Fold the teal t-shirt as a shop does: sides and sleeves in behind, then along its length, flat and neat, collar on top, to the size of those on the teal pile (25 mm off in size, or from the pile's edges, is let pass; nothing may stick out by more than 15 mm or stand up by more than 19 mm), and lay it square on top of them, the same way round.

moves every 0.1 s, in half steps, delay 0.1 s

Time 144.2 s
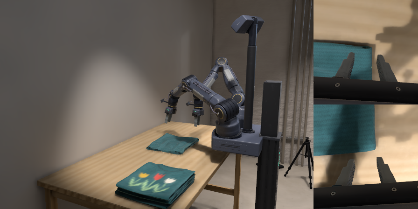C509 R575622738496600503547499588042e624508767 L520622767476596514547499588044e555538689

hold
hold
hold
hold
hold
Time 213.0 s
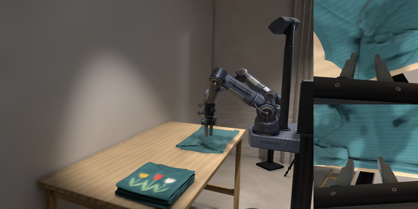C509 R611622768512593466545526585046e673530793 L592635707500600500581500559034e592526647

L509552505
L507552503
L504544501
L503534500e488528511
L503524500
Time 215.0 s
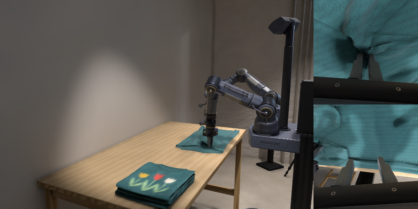C509 R611622768512593466545526585046e673530793 L595654710500600500581500559010e588538657

L504500501500500500495
hold
hold
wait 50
R496500489 L501492498503498500500
R489502478497500500500 L504482498504498498500
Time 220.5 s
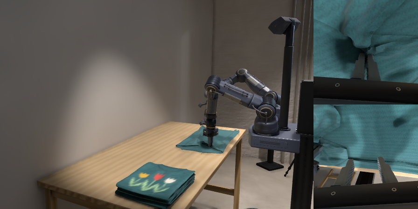C509 R610623768512593466545526585046e673530793 L596653710500600501581500559004e588537657

R484504469496500499500 L504470495508496496500
R482506465496498499500 L505460494511496493500
R478506460496498499500 L509446492515494491500
R477506458 L513436487517492491500e509470428
R477506456496500499500 L518434484519490489500
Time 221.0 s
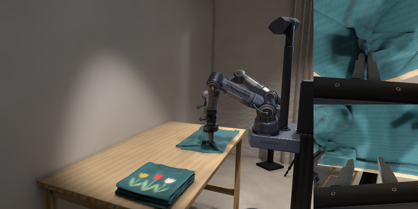C509 R605624760513592463545528585046e668533791 L597643709505599510578490562004e589532648

R475506454496500499500 L523436480520490488500
R475508454494498498500 L528442481520490485500
R473508453494498498500 L529448480520490485500
R472508452494500501500 L530458478518492487500
R473506450494500501500 L530468478518492487500
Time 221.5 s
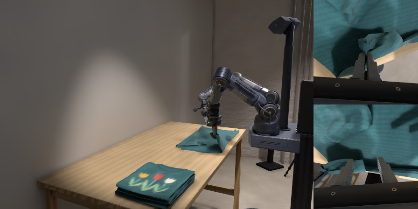C509 R598626748515590459544531584046e659537787 L603628704515595528570470565004e595524628

R475506454496498499500e470528483 L531480481516492487500
R474506456496498499500 L527486483513494490500
R475508457494500501500 L523492488511496493500
R478506460494500501500 L517496491508496493500
R480506464496500499500 L511498493
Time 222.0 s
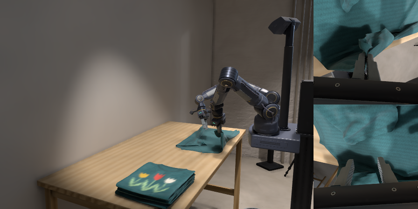C509 R591629736515588455544535583046e651543782 L610624700521589540563456564004e599524614

R480506464496500499500
R485504470 L503500500
R488502477497498500500
R494502485
hold
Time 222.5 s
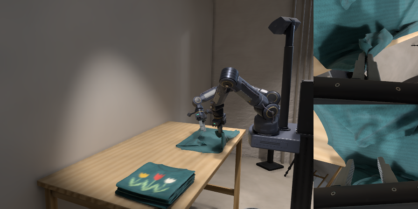C509 R586630728517586452543537582046e645547777 L610624699522588541562455564004e599524612

hold
hold
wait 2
R505510491504500495490
R506522479507500491478
R508534468510498488500
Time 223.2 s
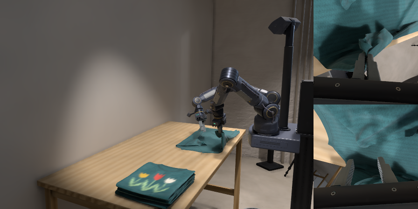C509 R586631727518586453544536582046e644548776 L610624699522588541562455564004e599524612

R508538465511498486466
R512542463512498484500
R510538465511498486490
R509534469510498488500
R507532475509498489500
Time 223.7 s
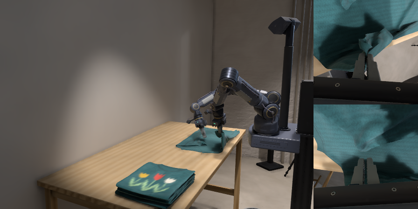C509 R588641718530587462546522586002e636554765 L610624699522588541562455564004e599524612

R506532487
R504534495
R502530501
R502522501
R502514501
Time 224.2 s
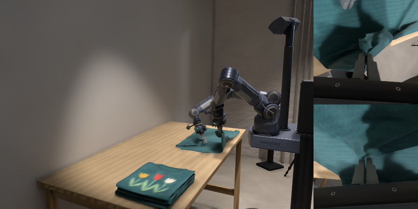C509 R589650715535587465546516587002e632560759 L610624699522588541562455564004e599524612

R502508501
R508502499
R512500497
R517498495e504498511
R522498495
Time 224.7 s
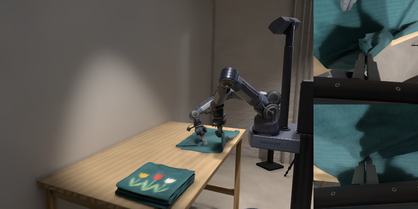C509 R590652714535587465546516587002e633561760 L610624699522588541562455564004e599524612

R522498495
R522500495
R522500495
R521498496
R518498497501500498500
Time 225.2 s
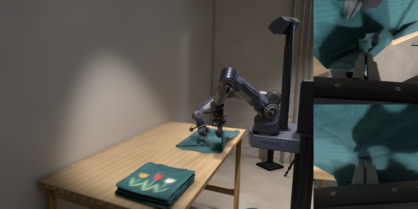C509 R595652713535587465546516587002e634559762 L610624699522588541562455564004e599524612

R512498497
R507492498
R505482504499500502507
R502462517
R499444533500500500513
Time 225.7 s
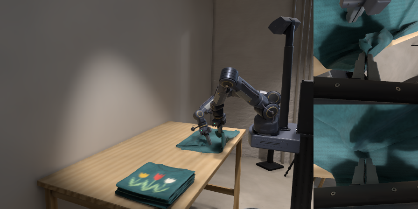C509 R597650713535587466546516587005e636555764 L610624699522588541562455564004e599524612

R499432553
R505434568
R517454565502498501500
R530480549502494504500e528478535
R537494547503492505500
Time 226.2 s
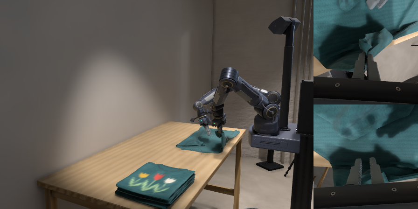C509 R599636727534588467545515588015e643545773 L610624699522588541562455564004e599524612

R540494552504490508503
R546492557505490509500
R550492563505488509505
R553490568505488509500
R555490572505488509500e557468538
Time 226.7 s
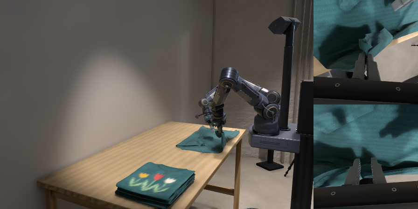C509 R609635740531591472537515592020e652538780 L610624699522588541562455564004e599524612

R557490573505488509500e560470537
R560490579507486511503e567466535
R562488580507486511500
R563490581507486511500
R563488584507486511500
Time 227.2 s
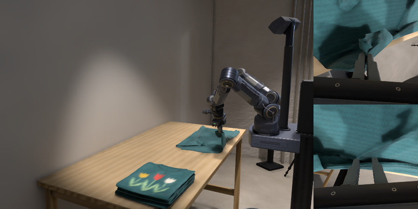C509 R625632762524595481523513596023e673526790 L610624699522588541562455564004e599524612

R565488582507484511504
R563488581507484511500
R563490581506486512500e578476511
R562490580506486512500e575480509
R558490577507486511503e570480502
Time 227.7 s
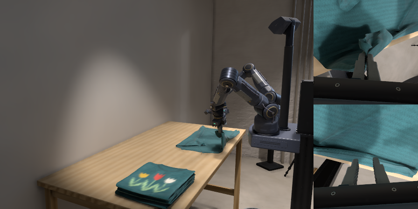C509 R642629784515598489508510599027e693518793 L611624699522588541562455564004e599525612

R555488575507488511500e564480497
R555490572507488511500e559484496
R553490568505488509500
R551490564505488509503
R543490558507490508500
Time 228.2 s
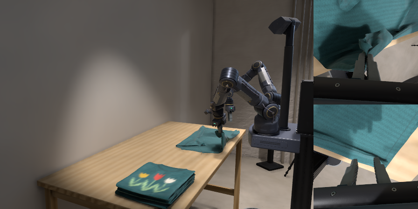C509 R655627802507600495497505600030e707515792 L611624699522588541562455564004e599525612

R540490552505492507500
R537492547505492507500
R531494538503494505500
R520496523502496504500
hold
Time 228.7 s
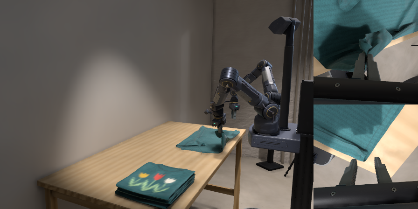C509 R665625816500600500489501599033e716513791 L611624699522588541562455564004e599525612

R501498498
hold
L501498498
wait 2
R500498497
hold
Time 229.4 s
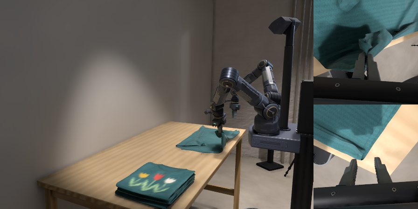C509 R666625817500600500488500599033e717512790 L611624699522588541562455564004e599525612

hold
hold
R504504495500492500500
R505510494500484500500
R506514492500478500500
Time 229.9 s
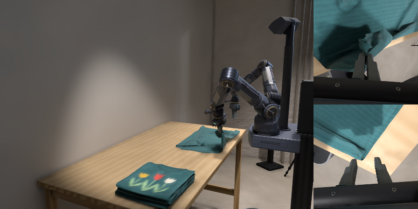C509 R666626816500600500482500598033e717513791 L611624699522588541562455564004e599525612

R506514492502476501500
R506518489502472501500
R506520489500468500497
R507520488500466500500
R509520489500466500500e507516513
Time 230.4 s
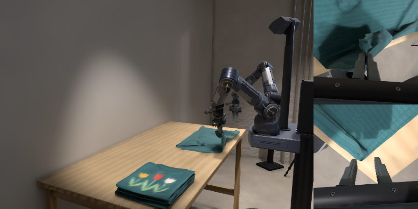C509 R668631814500600500460500592033e717515793 L611624699522588541562455564004e599525612

R509522489500466500500e507518513
R509524489500464500500e504518514
R507522488500464500500e501514511
R507522488500466500500e501514511
R509522489502468501500e501514511
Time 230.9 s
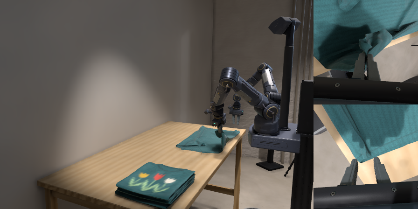C509 R670638811500600499430500572030e719520796 L611624699522588541562455564004e599525612

R509520489502468501500e502514510
R507516491500470500497e502514510
R506516489501474498497e500514510
R506514492501478498497e499510507
R505514494500482500500
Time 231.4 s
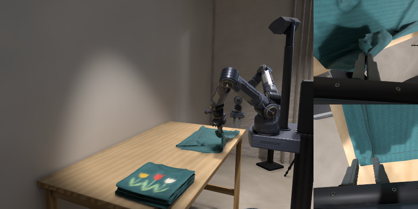C509 R671643809500600500414500551027e719523799 L611624699522588541562455564004e599525612

R504526495500490500500
R502538497500496500500
R501538498
R500530500
R501522498
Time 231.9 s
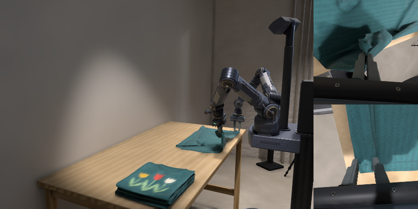C509 R672651809500600500412500547027e717528802 L611624699522588541562455564004e599525612

R501516498502500501497
R502510497502500501505
R502502497500500500490
hold
R504498498500500500497
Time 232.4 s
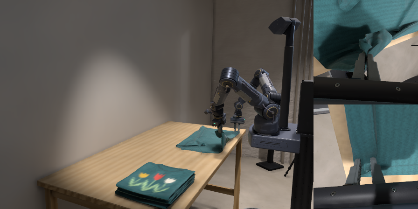C509 R672654809500600500412500547018e716530803 L611624699522588541562455564004e599525612

hold
R504500498500500500496
R504500498
R504500498500500500497
R504498498
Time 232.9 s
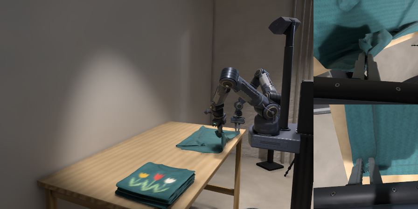C509 R672654808500600500412500547007e716530803 L611624699522588541562455564004e599525612

R504498498
R502500497500500500495
hold
hold
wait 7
R502492501 L498500499
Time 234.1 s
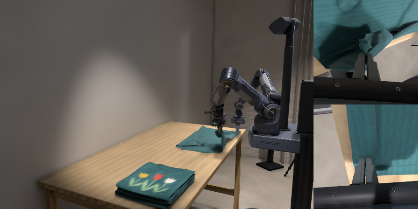C509 R672654808500600500412500547002e716530803 L611624699522588541562455564004e599525612

R501484506 L497500500
R500478510 L496498502
R500476513 L495498503499500502500
R502472514 L493498502
R502470514 L493500502497500500500
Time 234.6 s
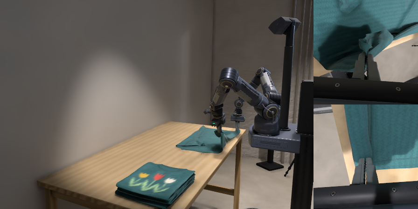C509 R672649811500600500412500547002e718528802 L609624700521589541562455565004e599525613

R500470513 L493500502
R499470514 L493498502499500502500
R499472514 L493498502499500502500
R500474513 L493498502499500502500
R501476511 L494500501
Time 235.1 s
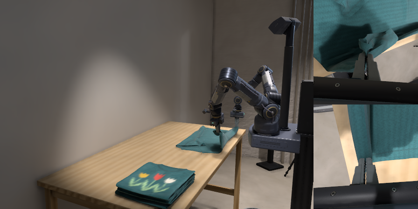C509 R672641815500600500412500547002e721523799 L607624701521590539562457565004e598525615

R501480508 L496500499
hold
L500498500
hold
hold
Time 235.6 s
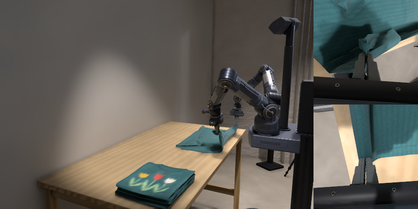C509 R672639816500600500412500547002e722522798 L606624702521590539562457565004e598525615

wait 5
R500496500 L498498499499500502500
R499496502 L495498503498502503500
R498496503 L491496508496504502500
R495496503 L487494510495504503500
R492494504 L480494515495504506500e489502520
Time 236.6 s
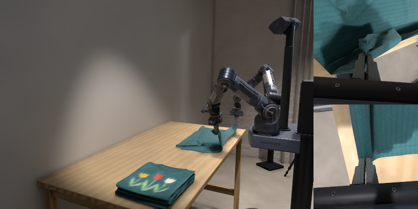C509 R671638817500600500412500547002e722522798 L604623703520591537564459565004e597525617

R489492504 L478494518494506508500e488504524
R487494507 L475496521491506508500
R485496509 L471498523491508508500
R485498509 L468502528490508510500
R484500507e494514511 L466506527490508510500
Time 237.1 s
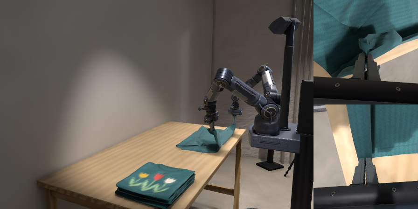C509 R668637819500600500412500547002e720523799 L597623709516594529570469564004e595525624

R484502507 L465512528490510510500
R484506510 L462518528487510510500
R483510509 L463524530487510510500
R483512509 L463528530487510510500
R483514509 L465532528488510508500
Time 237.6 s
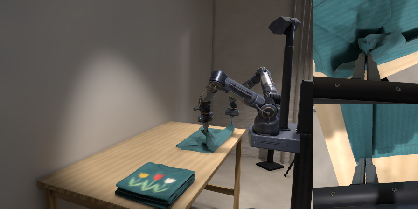C509 R663639822500600500412500547002e718527801 L588628717509598517578482560004e590530639

R483518509 L465536528488510508500e483540553
R485520509 L467540525490510510500
R487520507 L468540523491508508500
R488520506 L473540522489508507500
R488518506 L475538521491508505500
